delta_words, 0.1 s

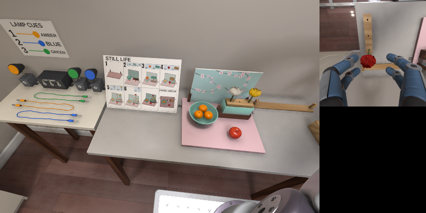R 809 452 408, -1 100 1, -99 -1 11, 64, tips 19 -40 147, 18 40 147, -18 40 147, -18 -40 146. Base. Camera 703, 0 77 64, 100 0 0

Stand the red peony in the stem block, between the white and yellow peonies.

R right 16 down 1 near 4 tipaway 0 open 1t500500500i500500500m500501500r500499500 B500500500
